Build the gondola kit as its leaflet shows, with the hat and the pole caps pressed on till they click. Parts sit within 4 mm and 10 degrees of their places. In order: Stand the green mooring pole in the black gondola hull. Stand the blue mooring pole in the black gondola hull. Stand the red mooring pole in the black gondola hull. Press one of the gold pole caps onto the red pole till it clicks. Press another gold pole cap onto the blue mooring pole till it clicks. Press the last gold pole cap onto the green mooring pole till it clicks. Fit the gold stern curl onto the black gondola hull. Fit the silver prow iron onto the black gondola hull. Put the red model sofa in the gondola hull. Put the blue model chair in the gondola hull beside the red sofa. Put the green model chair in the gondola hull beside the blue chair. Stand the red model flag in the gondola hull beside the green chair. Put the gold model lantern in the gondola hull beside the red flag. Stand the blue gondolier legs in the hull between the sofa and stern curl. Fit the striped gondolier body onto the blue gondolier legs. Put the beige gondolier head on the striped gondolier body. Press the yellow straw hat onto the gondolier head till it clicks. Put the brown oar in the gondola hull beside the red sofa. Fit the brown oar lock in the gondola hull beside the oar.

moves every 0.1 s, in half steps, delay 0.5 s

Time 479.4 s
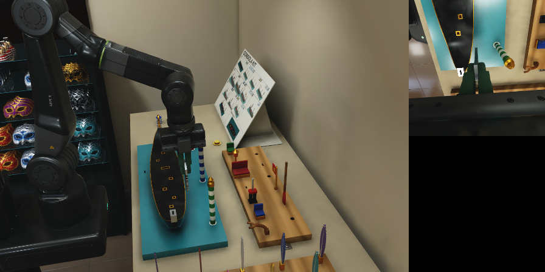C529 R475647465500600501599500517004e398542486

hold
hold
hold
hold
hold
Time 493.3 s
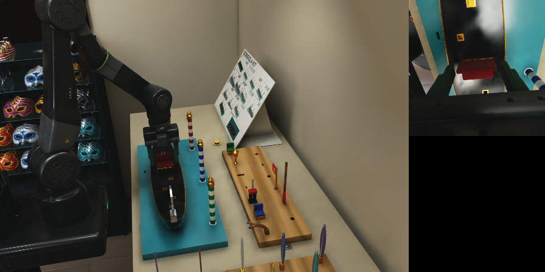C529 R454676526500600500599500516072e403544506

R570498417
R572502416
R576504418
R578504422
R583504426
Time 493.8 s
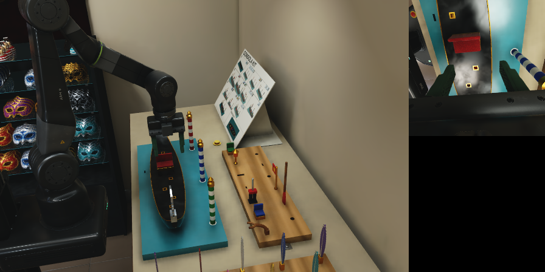C529 R462664517500600500599499516072e396542497

R587504431500500500476
R591504440
R596504445498500499500
R597502450
R597504455
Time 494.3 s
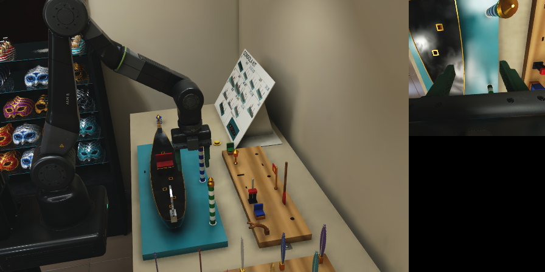C529 R482664495500600501599500516072e410545495

R595512458
R592524461
R571544470
R544558481
R520554493
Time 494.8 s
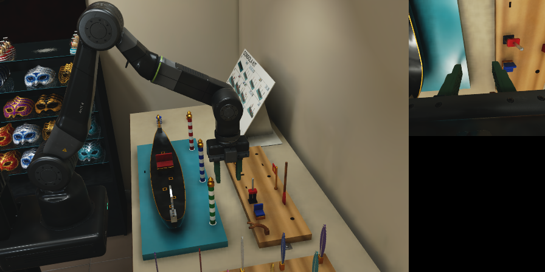C529 R508665479500600500599500516048e431553491

R503540499
R497520501
hold
hold
hold
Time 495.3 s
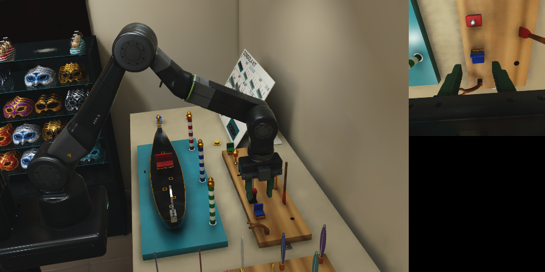C529 R527676471499600500599501516048e450566487

hold
R496498503
hold
R496498503
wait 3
R498512499
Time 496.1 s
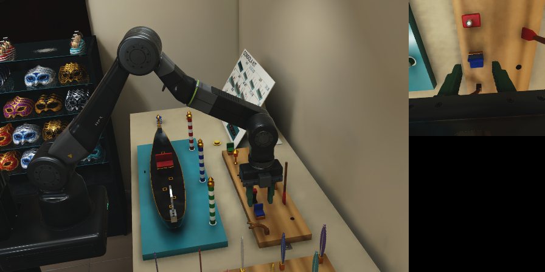C529 R527680471500600500599500516048e453568487

R496528498
R496540500
R497542501
R499536502
R497526501500500500460
R497512501500500500460
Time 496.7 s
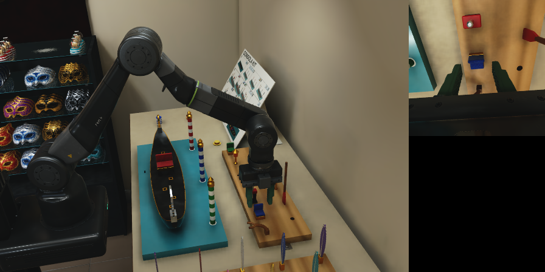C529 R527682471500600500599500516048e453568487

R498502499500500500460
R498498499500500500460
R497498501500500500473
hold
R497496501
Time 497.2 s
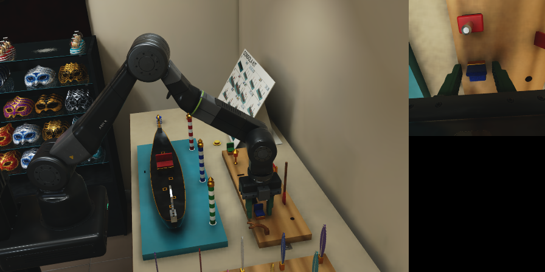C529 R527691471500600500599500516048e458573487

R497480501
R497460501500502500500
R495446502500520500500
R490444506500542500500
R480448512500556500500
R465456518500562500500
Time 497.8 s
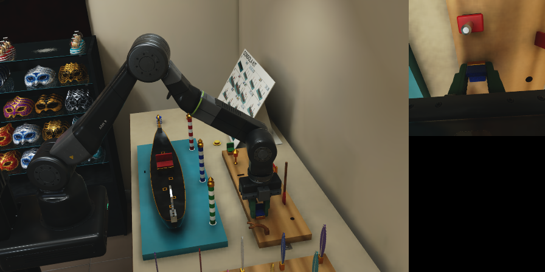C529 R527691471500600500599500516027e458573487

R455466524500564500500
R451474528500564500500
R448482529500564500500
R445488530500564500500
R445492530500564500500
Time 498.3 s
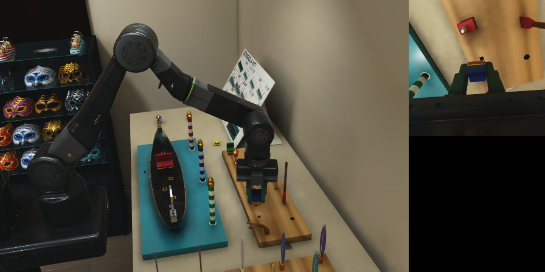C529 R524678473500600500599500483027e451566488

R445492530500564500500
R445492530502564501500
R445492530502566501500
R445494530500566500500
R445494530500564500500
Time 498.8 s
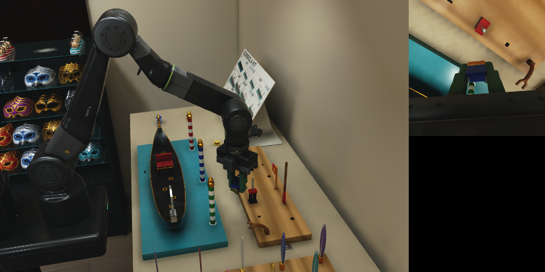C529 R510673481501600500572499430027e439558491

R445492530502564501500
R445492530502564501500
R445494530500564500500
R445494530499564502500
R445492530500566500500
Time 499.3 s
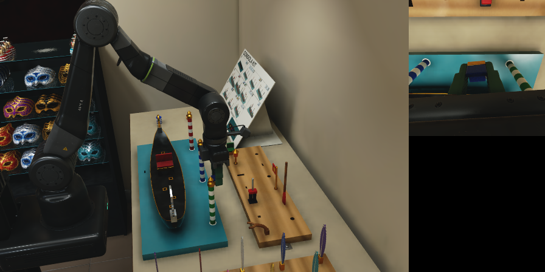C529 R496671489501600500519500402027e428551494

R446492528500566500500
R444494529502564501500
R444496529502564501500
R445498530500564500500
R448504529500564500500
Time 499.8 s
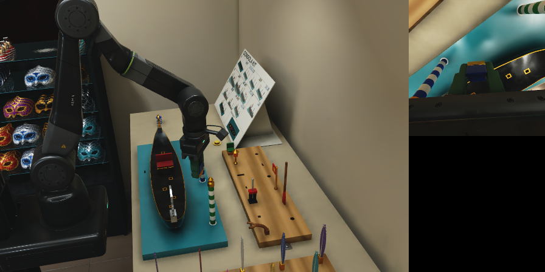C529 R482669497500600499459499409027e416547496

R452516526502566501500
R459528521502562501500
R477532513500540500500
R491532504500518500500
R498520499
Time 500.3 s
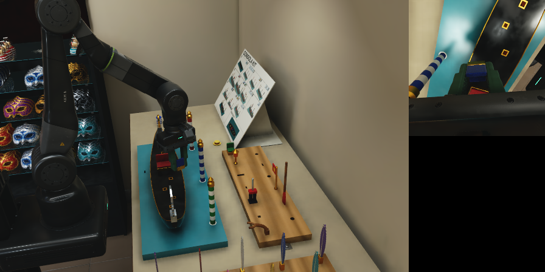C529 R467668505500600499415500448027e404543497

hold
hold
hold
hold
R501500498
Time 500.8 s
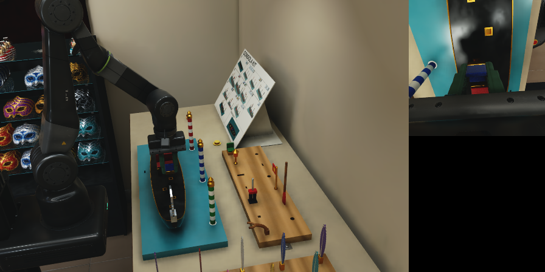C529 R460676509500600500401500483027e404544499

hold
R501500498
hold
hold
hold
R498502499
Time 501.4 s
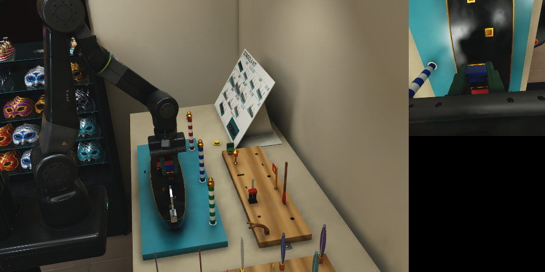C529 R460676509500600500401500483027e405544500

R498506499
R498508499
R500510500
R500510500
R498510499
R498508499
R498508499
R498508499
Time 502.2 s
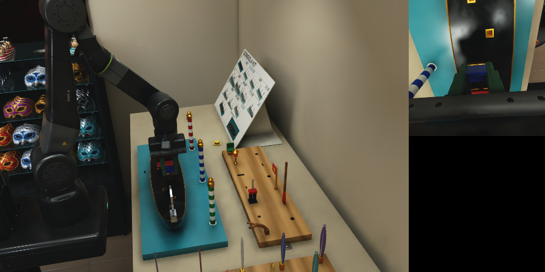C529 R460677509500600500401500483027e407544500

R500510500
R500508500
hold
hold
R498500499500500500517
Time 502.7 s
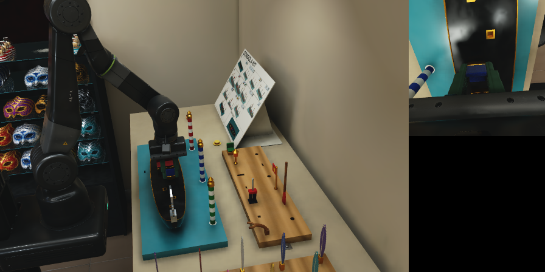C529 R460680509500600500401500483027e409545502

hold
hold
hold
hold
hold
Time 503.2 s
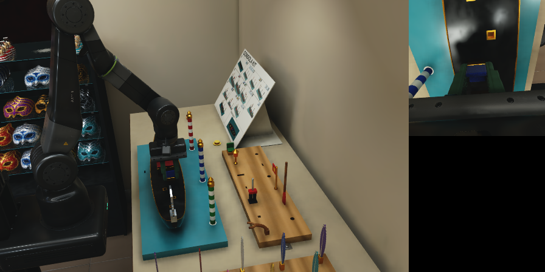C529 R461682509500600500401500483027e410546502

R500488500
R500466500
R500448500
R500440500
R510446519
R526458553
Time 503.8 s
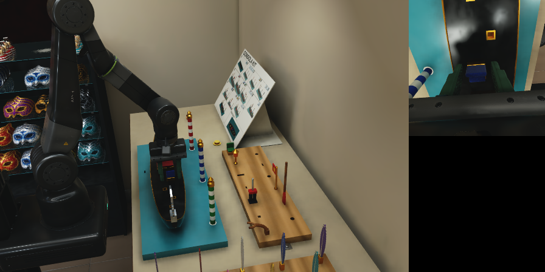C529 R460681509500600499401500483044e410546502

R541472581
R548486592
R555496596
R562500592
R567500586
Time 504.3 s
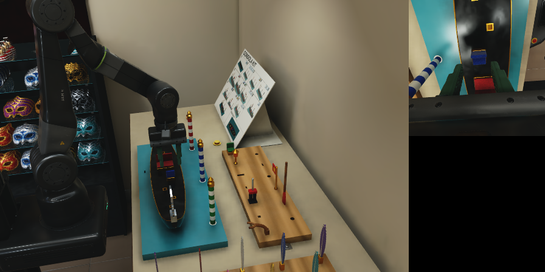C529 R462668512500600500401500483044e400543497

R575500579
R583500570503500499504
R589500562
R593506555
R593516550
